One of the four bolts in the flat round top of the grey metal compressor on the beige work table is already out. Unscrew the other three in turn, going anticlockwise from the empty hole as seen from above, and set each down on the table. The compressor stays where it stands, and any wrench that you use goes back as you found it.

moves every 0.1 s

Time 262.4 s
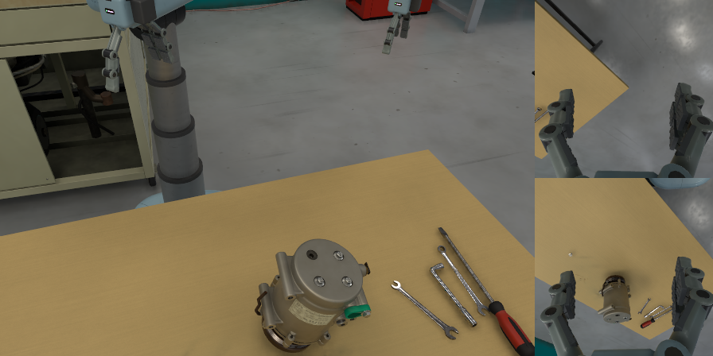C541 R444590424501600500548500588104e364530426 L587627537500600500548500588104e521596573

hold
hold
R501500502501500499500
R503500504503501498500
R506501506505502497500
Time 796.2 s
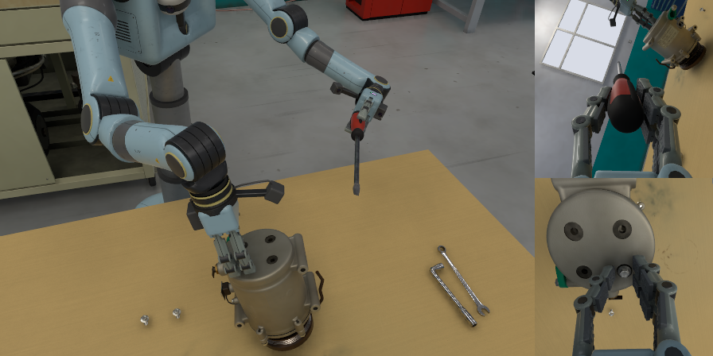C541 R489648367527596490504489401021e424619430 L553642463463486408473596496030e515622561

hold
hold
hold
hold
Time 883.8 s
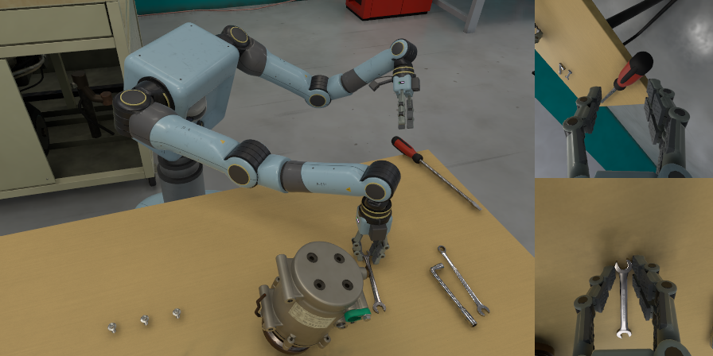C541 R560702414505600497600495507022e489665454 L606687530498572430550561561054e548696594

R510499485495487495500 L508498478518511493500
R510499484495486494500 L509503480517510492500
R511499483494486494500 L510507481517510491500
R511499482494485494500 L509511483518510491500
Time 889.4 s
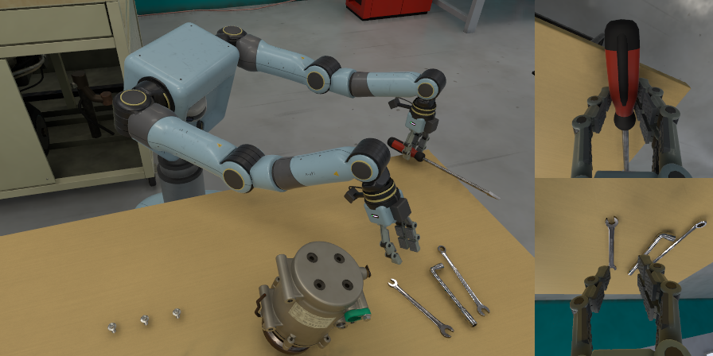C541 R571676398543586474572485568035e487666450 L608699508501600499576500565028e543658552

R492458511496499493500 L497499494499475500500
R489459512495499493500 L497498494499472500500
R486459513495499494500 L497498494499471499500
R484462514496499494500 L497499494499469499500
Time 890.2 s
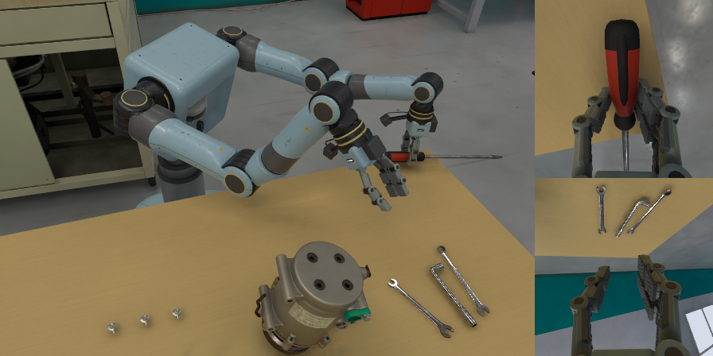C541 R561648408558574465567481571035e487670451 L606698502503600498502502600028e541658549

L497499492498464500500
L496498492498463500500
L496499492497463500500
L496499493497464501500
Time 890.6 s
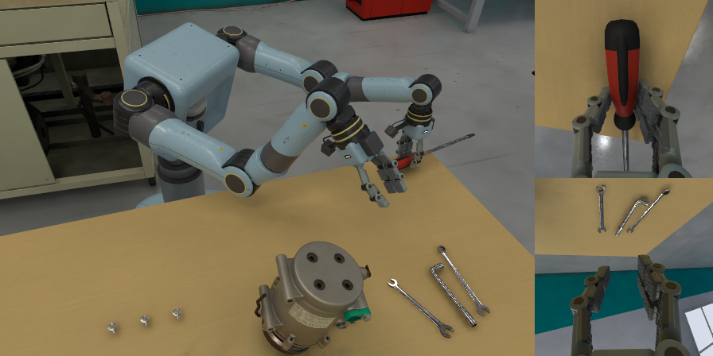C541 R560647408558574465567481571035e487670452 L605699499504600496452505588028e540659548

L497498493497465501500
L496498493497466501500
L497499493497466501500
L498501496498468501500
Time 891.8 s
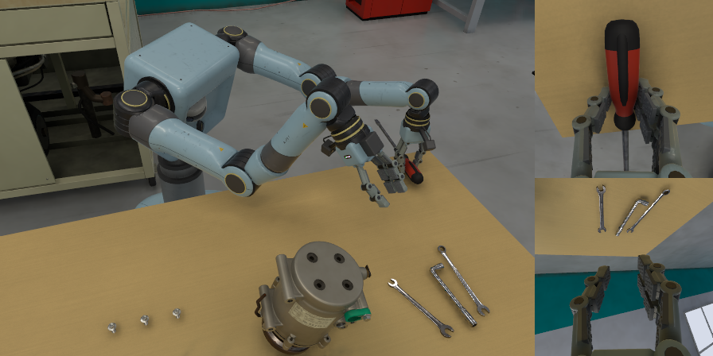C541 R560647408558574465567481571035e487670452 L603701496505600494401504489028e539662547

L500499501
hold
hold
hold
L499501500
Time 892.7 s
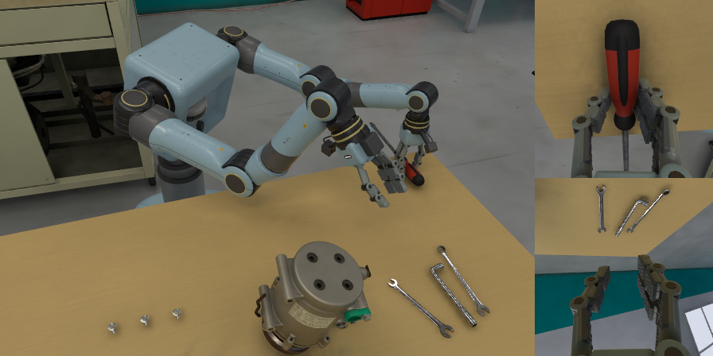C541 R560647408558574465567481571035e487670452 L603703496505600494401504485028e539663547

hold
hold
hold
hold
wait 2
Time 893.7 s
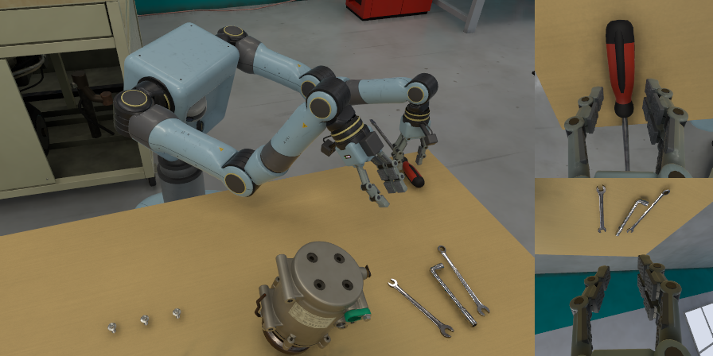C541 R560647408558574465567481571035e487670452 L603695496507599492401506488050e539663547

L503481507495507497500
L506490507493507497500
L508496511491508496500
L509495515489511494476
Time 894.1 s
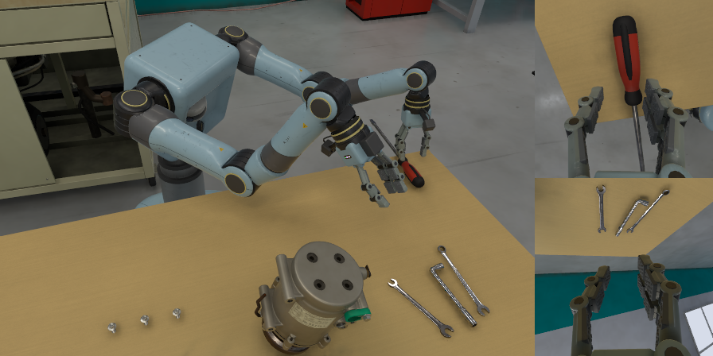C541 R560647408558574465567481571035e487670452 L605691499509598483400509497050e540669550

L507494520488513491500
L505493522489514489500
L500493524491514488500
L497494526492515488500
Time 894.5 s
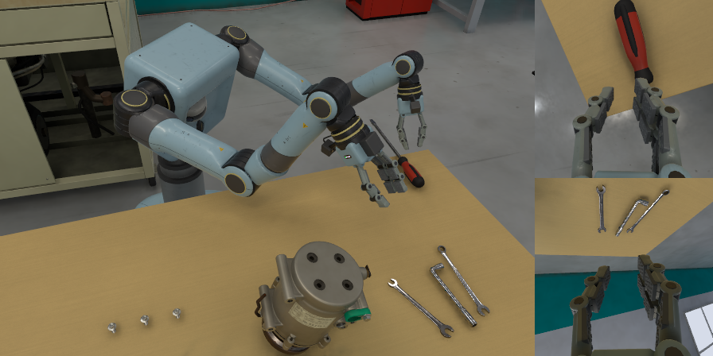C541 R560647408558574465567481571035e487670452 L607689509520591464405526515026e541684558

L493495528493516486500
L492496531494516484500
L493499537494517482500
L496503542494518482500
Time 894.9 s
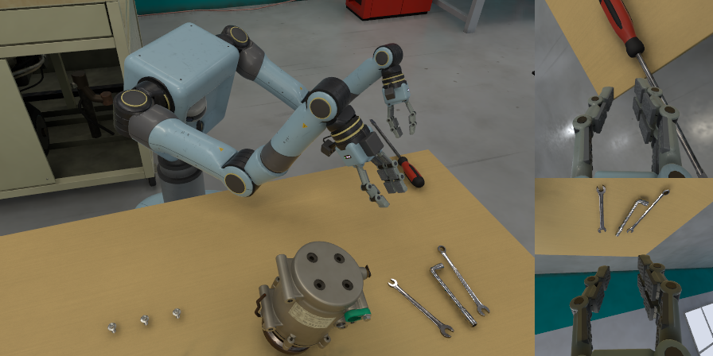C541 R560647408558574465567481571035e487670452 L604687520529583452416546530026e541699572

L500506544494517483500
L502506543494516484500
L501504540494514486500
L498501538495514488500
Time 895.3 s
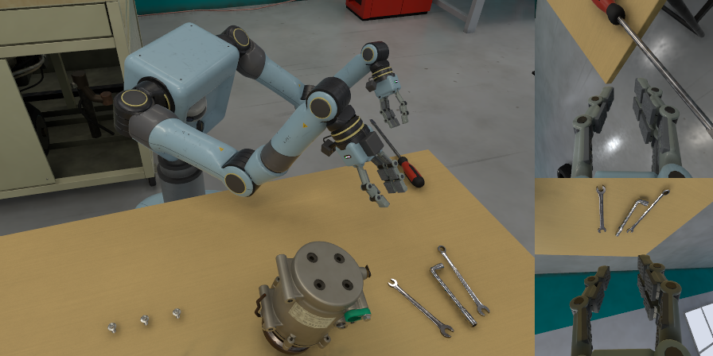C541 R560647408558574465567481571035e487670451 L605690536535571439437566542026e540709599

L493498534495513490500
L488497532495513491500
L482495529495514492500
L479495526495515493500
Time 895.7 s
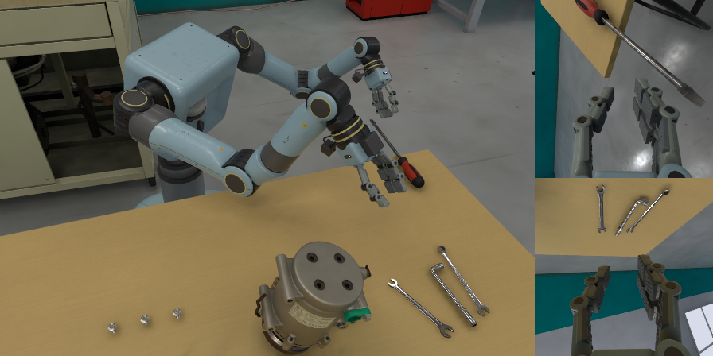C541 R560647408558574465567481571035e487670452 L599688550530562427457577548026e536707626

L477497522496515494500
L477500520496516495500
L479505519496517495500
L484510520496517495500
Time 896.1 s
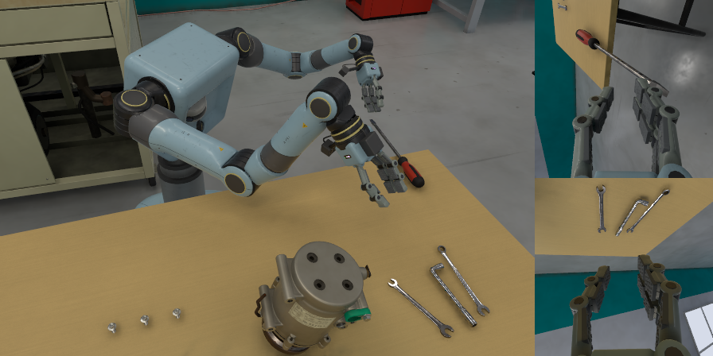C541 R560647408558574465567481571035e487670451 L590689558518556419475582551026e529698648

L489513521496516494500
L493513521495514492500
L497513520493511492500
L499513517493506492500
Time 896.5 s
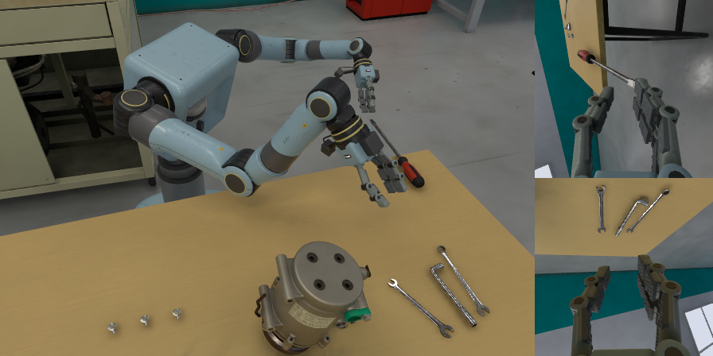C541 R560647408558574465567481571035e487670452 L588695566508548413492588547026e522688662

L501514509493501494500
L501514502495498497500
L501510499497497500500
hold
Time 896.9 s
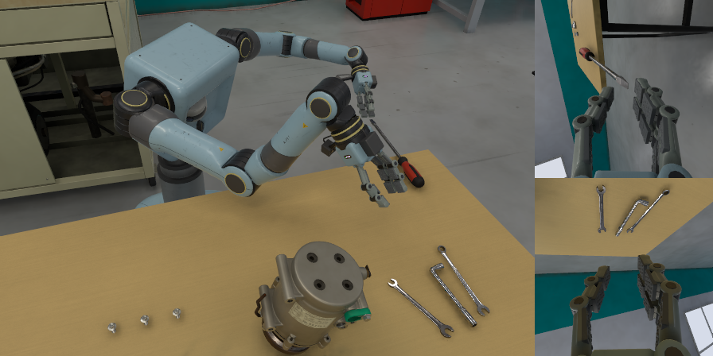C541 R560647408558574465567481571035e487670451 L588700567511542410495591542026e519684666

hold
hold
hold
L500499495
L500498489500498499500
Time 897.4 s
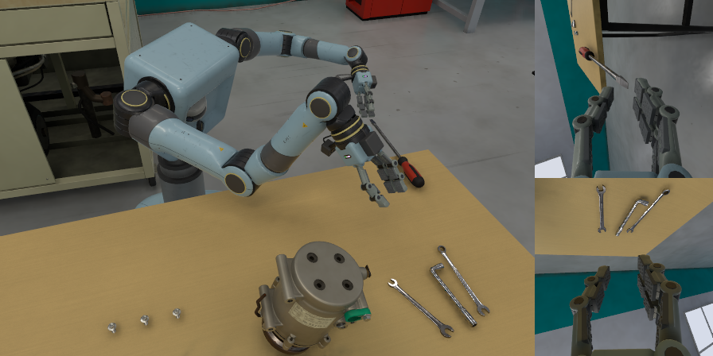C541 R560647408558574465567481571035e487670452 L588699567512542410494591542026e519685666

L501498487500497499500
L501498489500497500500
L502499492500498500500
L501500494500498500500
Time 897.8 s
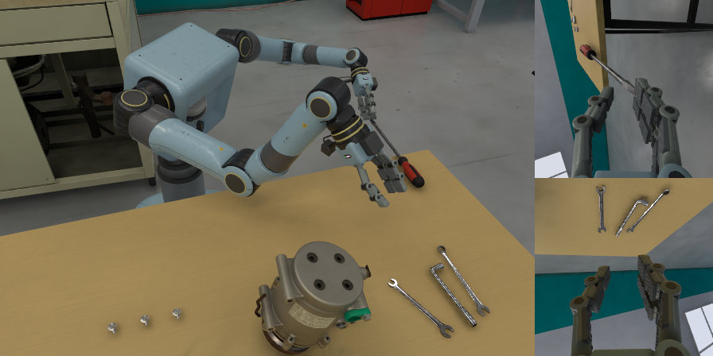C541 R560647408558574465568481571035e487670452 L589699562515542411493591542026e519691662

L501499495
L500499495
L502499494
L503500491
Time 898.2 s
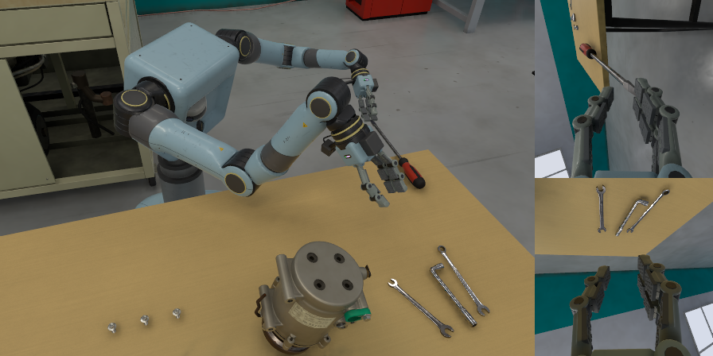C541 R560647408558574465567481571035e487670452 L589699560516542411493591542026e520695660

L504499488500499500500
L505500484
L506499481
L508499478500499500500
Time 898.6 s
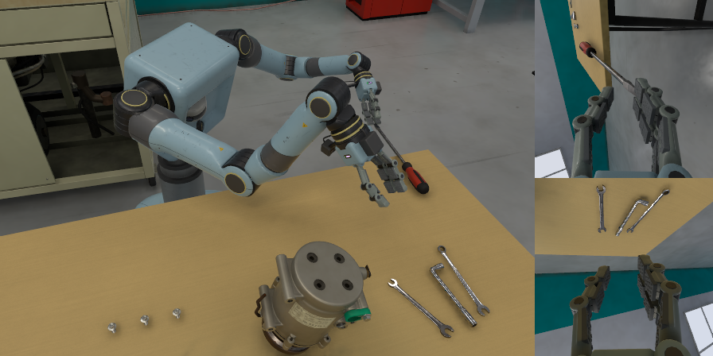C541 R560647408558574465568481571035e487670452 L591699555517542411492591542026e523704650

L508500476
L509500475500499500500
L508499474500499500500
L506499473500498500500
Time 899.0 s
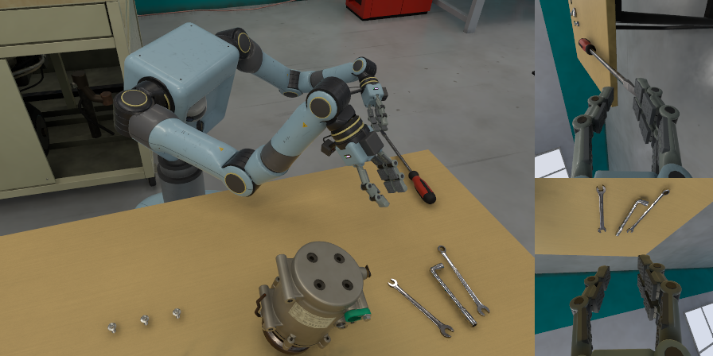C541 R560647408558574465568481571035e487670452 L595699546517543411492591542026e527712635

L505499473
L505499474
L505499475500499500500
L503499477
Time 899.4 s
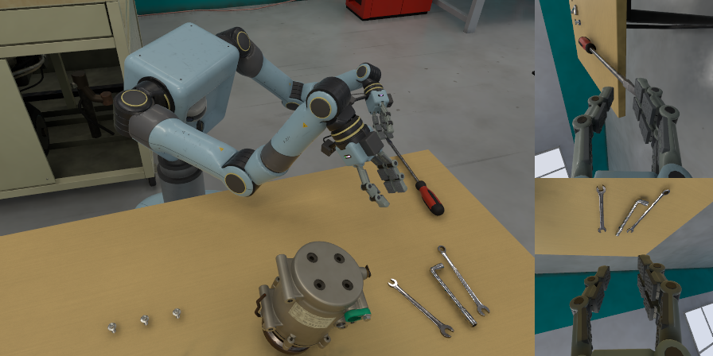C541 R560647408558574465568481571035e487670452 L597699534519543412491590542026e529717620

L503499481
L502499485500499499500
L501499491
hold
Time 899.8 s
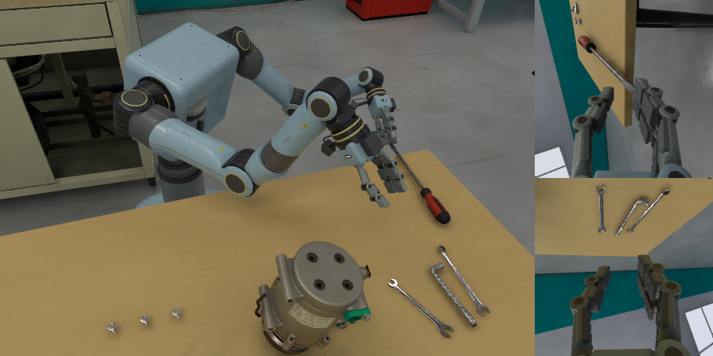C541 R560647408558574465568481571035e487670452 L598699528520543412491590542026e529719612

hold
hold
L501500498
L502500494499499501500
L504500489
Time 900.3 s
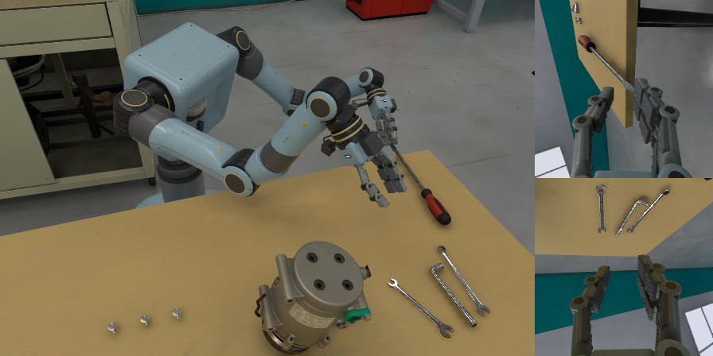C541 R560647408558574465567481571035e487670452 L599699526520542412491591541026e530719610

L505499485
L506499481
L507499479
L508499478501499500500
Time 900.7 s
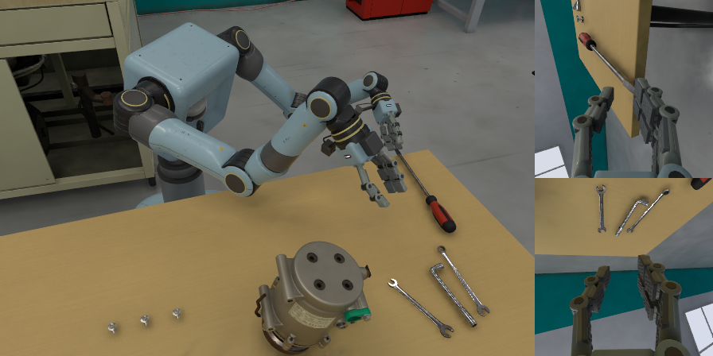C541 R560647408558574465568481571035e487670452 L601699520521542412490591541026e531719602

L508500478
L506499476500499500500
L505499474
L503499472
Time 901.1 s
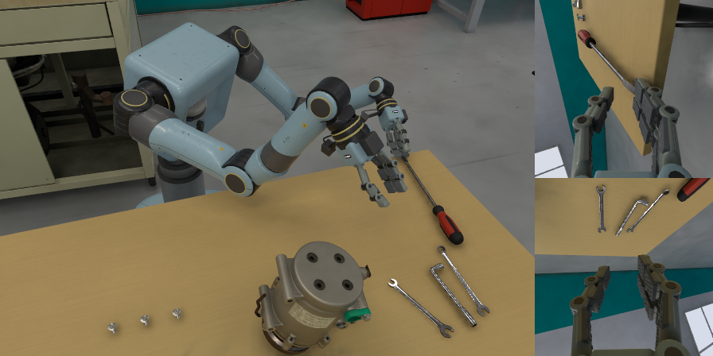C541 R560647408558574465568481571035e487670452 L604699510521542412489591541026e532717591

L503499471500499499500
L503499470
L503499470500499500500
L503500472500499500500
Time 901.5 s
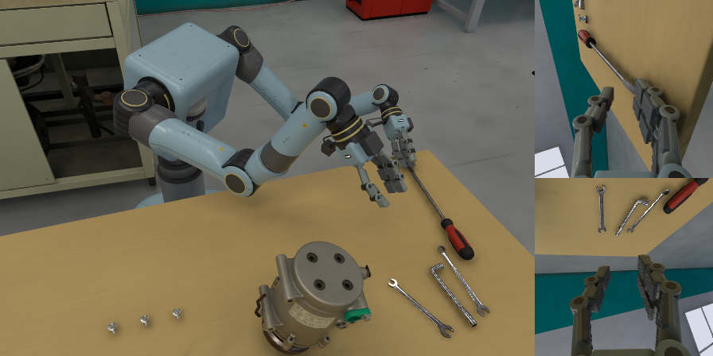C541 R560647408558574465568481571035e487670452 L606699498522542412489591541026e531715579

L504499473
L503499475500499500500
L503499477500499500500
L502500481
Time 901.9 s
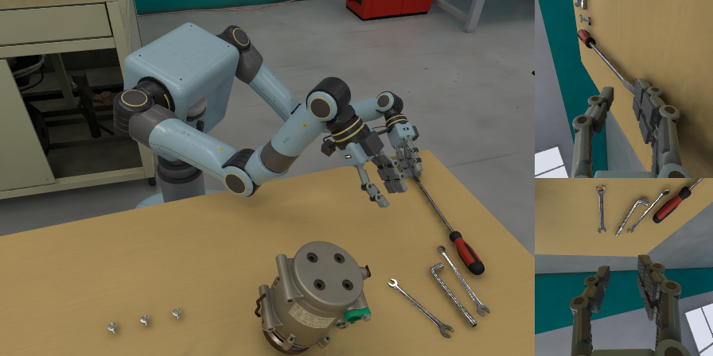C541 R560647408558574465568481571035e487670452 L607699487523542412489591541026e531711571

L502499485500499500500
L500499492
L500499497
hold
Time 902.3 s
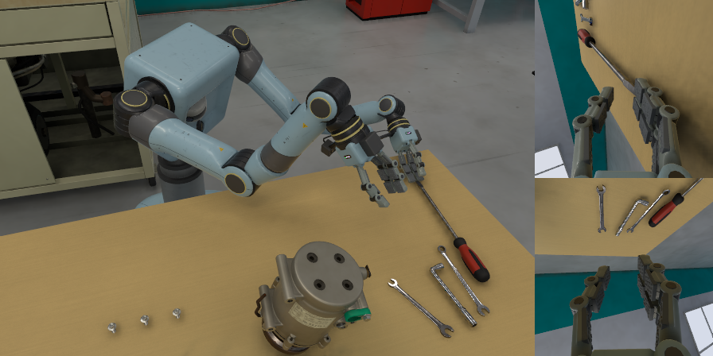C541 R560647408558574465568481571035e487670452 L607699483524543413488591541026e531710568

hold
hold
L500499496
L502499490500499499500
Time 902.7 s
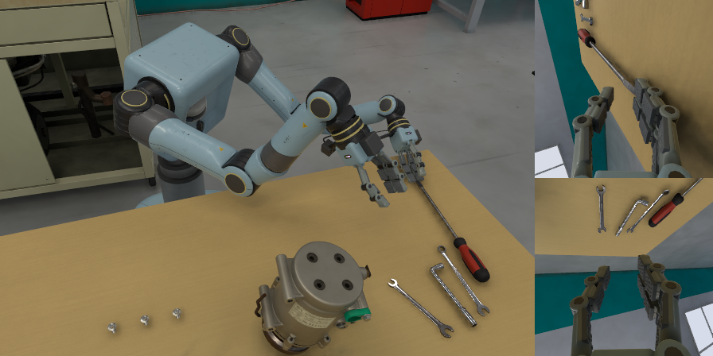C541 R560647408558574465567481571035e487670452 L608699483524542413488591541026e531709567

L503499483500497499500
L504500478500497500500
L504499475500497500500
L505499473500496500500
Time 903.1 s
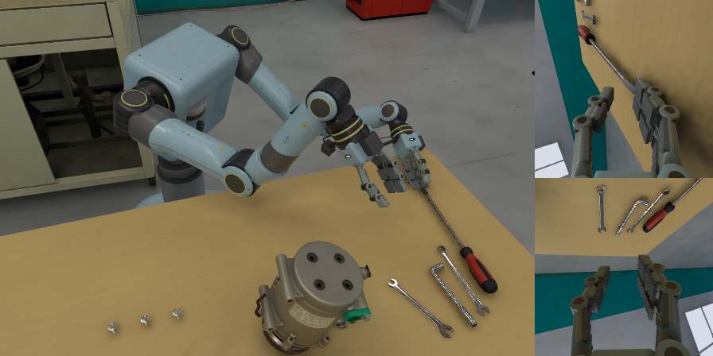C541 R560647408558574465568481571035e487670452 L609699475527542413488591540026e531706561

L504499472500496500500
L503499472500496500500
L502499472500496500500
L502499472500496500500
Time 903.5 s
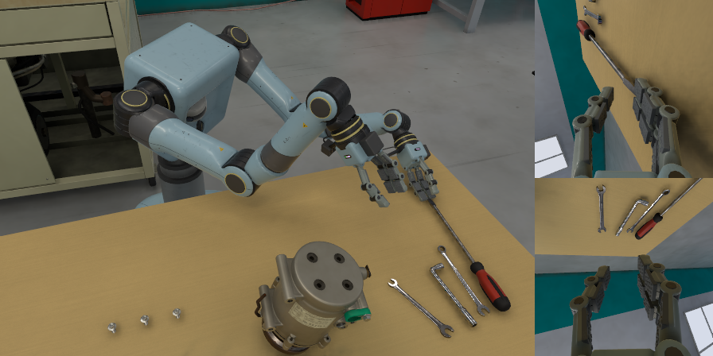C541 R560647408558574465568481571035e487670452 L611699463531542415485591540026e530700554

L502499472500496499500
L501499472500497500500
L501499474500497500500
L502499475500497500500
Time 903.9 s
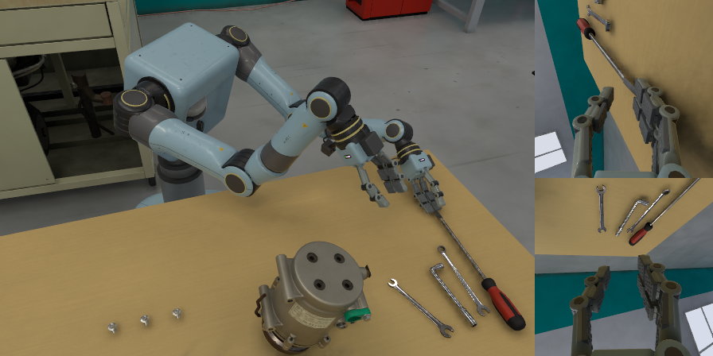C541 R560647408558574465568481571035e487670452 L612699452535542416484591539026e530692548

L502499478500496500500
L502499480
L502499484500498500500
L501499487500498500500
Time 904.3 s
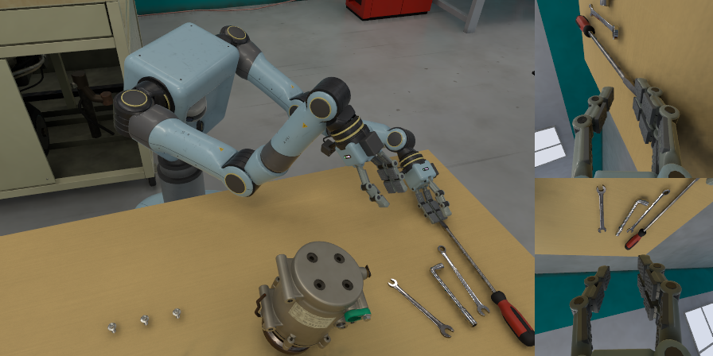C541 R560647408558574465568481571035e487670452 L613699444538542418482591538026e531682543

L500499492
hold
hold
hold
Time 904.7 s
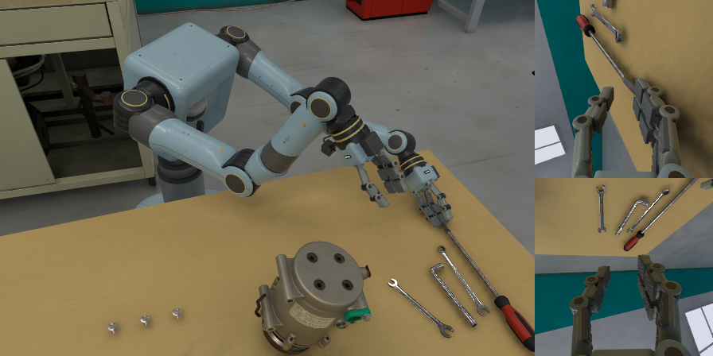C541 R560647408558574465567481571035e487670452 L613699442539542418482591538026e531678542

hold
L499499504
L498499509
L497499515
L496497520
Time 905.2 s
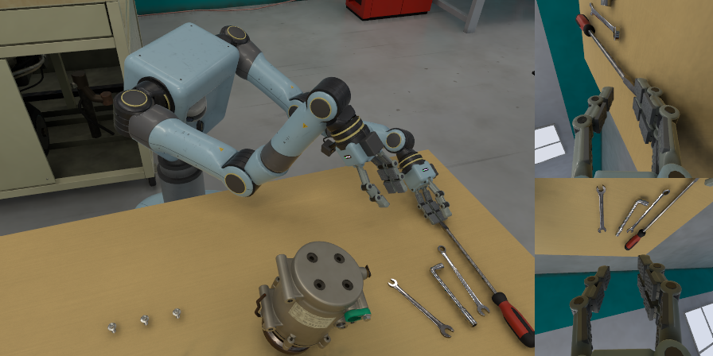C541 R560647408558574465567481571035e487670452 L612699445539543418482590538026e530684543

L494492525
R499499501500500500540 L493485529499500499540
R499499501500500500540 L493473532499500500540
R499499501499500500540 L493463535500500500540
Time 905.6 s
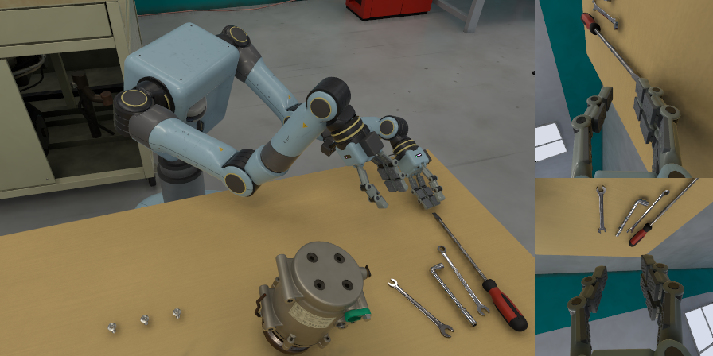C541 R560647408558574465567481571047e487670452 L610694456539542418482591538033e527696548

R499499500499500500540 L493455536500500500540
R500499500500500500530 L492453537500501500540
L492452537500501500531
L492453536
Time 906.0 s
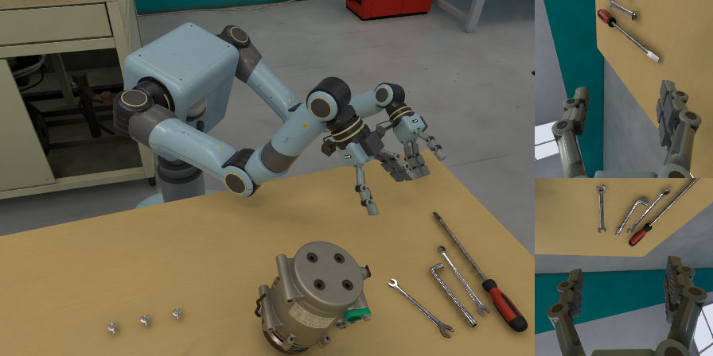C541 R560647408558574465567481571090e487670452 L607676471539542418482591538087e530698552

L493459531
L495466526
L496475519
L497483513
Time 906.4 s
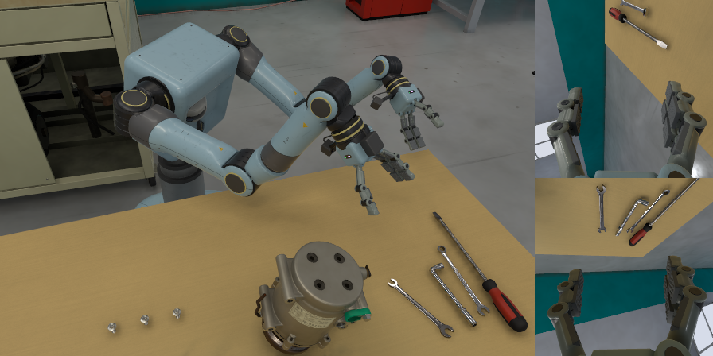C541 R560647408558574465567481571090e487670452 L605662482539542418482591538090e534696556

L498491506
hold
hold
hold
L500506496500500500460
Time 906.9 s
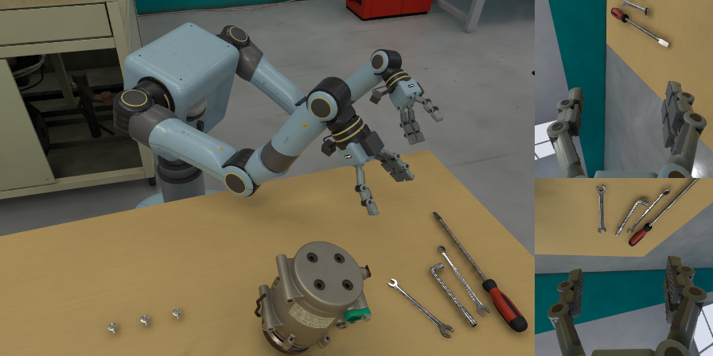C541 R560647408558574465567481571090e487670452 L604660483539542418482591538090e535695557

L500515490500500500460
L501527481500500500460
L501534476500500500460
L502539473500500500460
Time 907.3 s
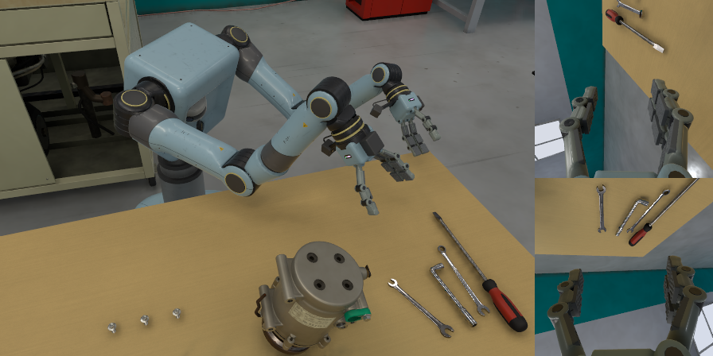C541 R560647408558574465567481571090e487670452 L605670477539542418482591538055e531698554

L502539473500500500471
L502538473
L502536474
L502533475500501499500
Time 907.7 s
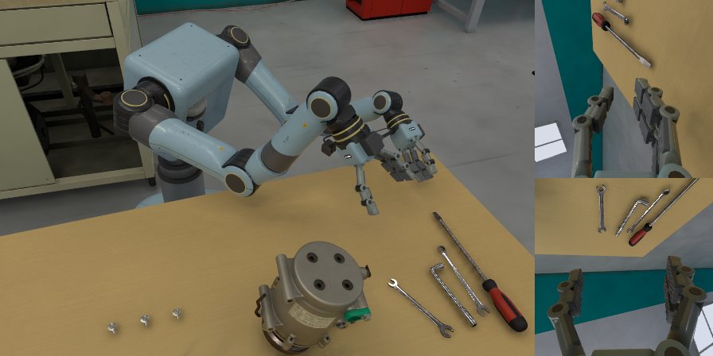C541 R560647408558574465567481571090e487670452 L606685466538543418482590538027e526701551

L502530477
L502524481
L501519483
L501513487
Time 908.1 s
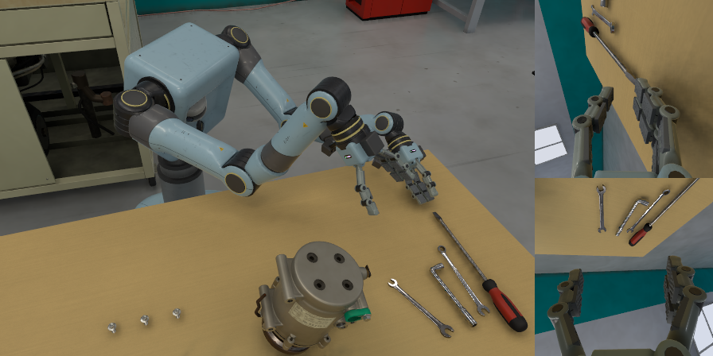C541 R560647408558574465568481571090e487670452 L607696457538542418483591539027e525700548

L501510490
L501505495
hold
hold
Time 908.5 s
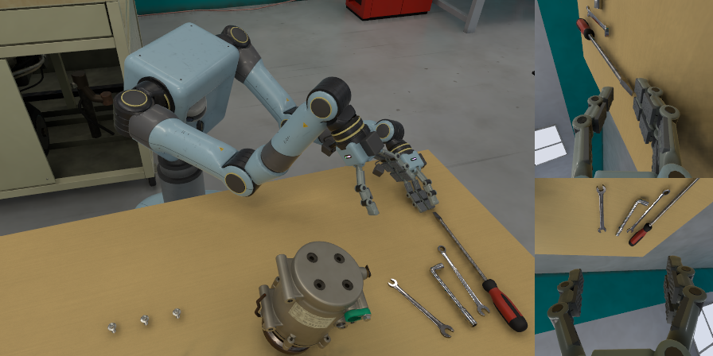C541 R560647408558574465567481571090e487670452 L607699454538542418483591539027e525699547

hold
L500499500
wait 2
L500499497
L500499493
L500499490
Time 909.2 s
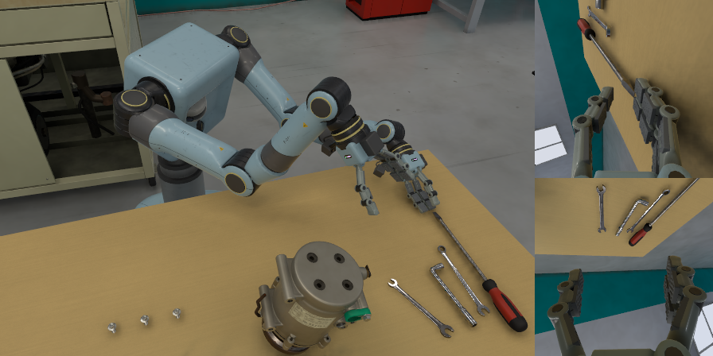C541 R560647408558574465567481571090e487670452 L607698454538542418483591538027e525697547

L501499490
L502499488
L502499485
L503499484
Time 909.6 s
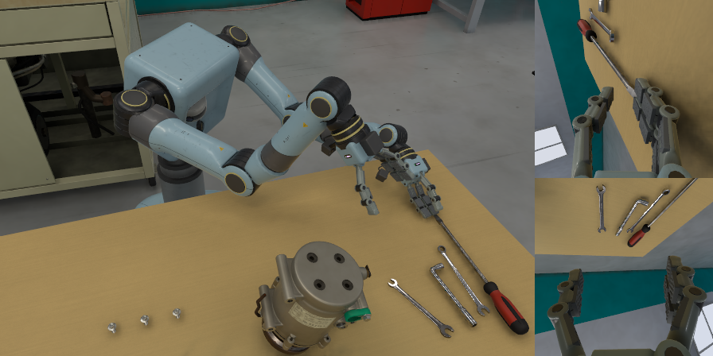C541 R560647408558574465567481571090e487670452 L608698448538542418483591539026e527692545

L503499484
L503499485500499500500
L502499486
L502500489
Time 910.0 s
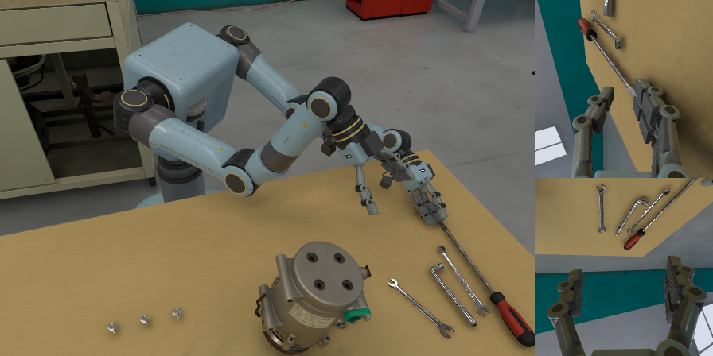C541 R560647408558574465567481571090e487670452 L610698442538542418482591538026e529684542

L501500493
L500500496
hold
hold
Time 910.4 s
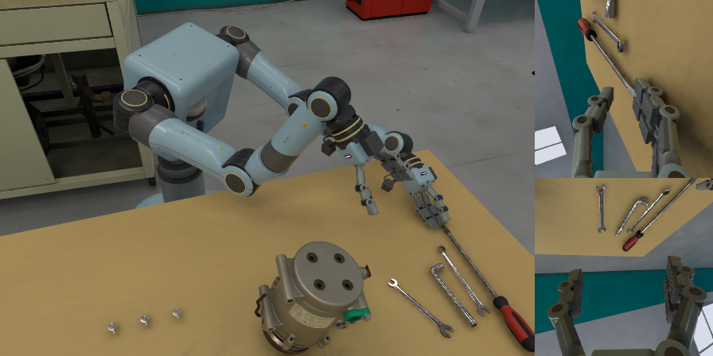C541 R560647408558574465567481571090e487670452 L610698440539542418482591538026e530679541

L500499500
hold
hold
L499498504
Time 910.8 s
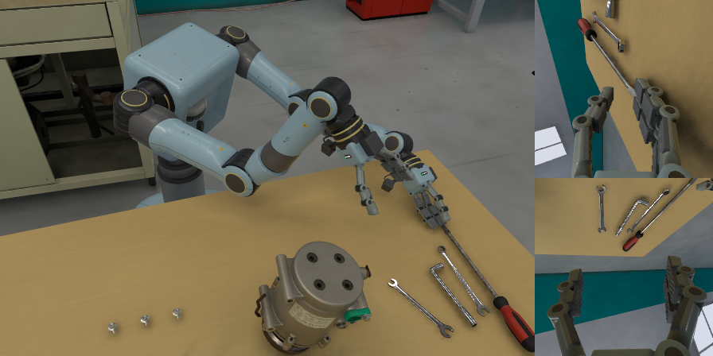C541 R560647408558574465567481571090e487670452 L610698439539542418482591538026e530679541

L498495509
R499499501 L497490515
L496485520499500500540
L494477526499500500540
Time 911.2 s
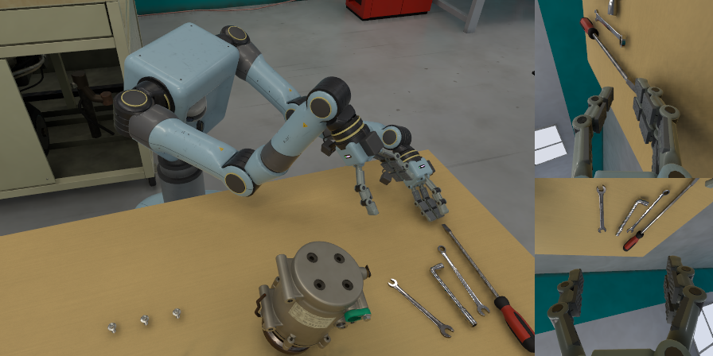C541 R560647408558574465567481571090e487670452 L609695445539542418482591538027e528687543

L493470531500500500540
L493462535500500500540
L493459536500500500540
L493457537500500500530
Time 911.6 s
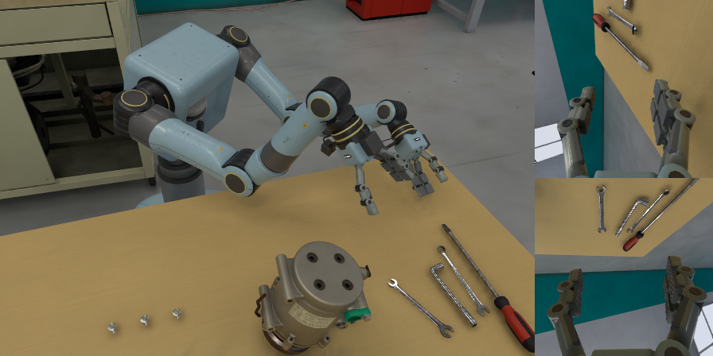C541 R560647408558574465567481571090e487670452 L606682458539542418482591538075e527695547

L493456536
L494460534
L494465529
L495473522
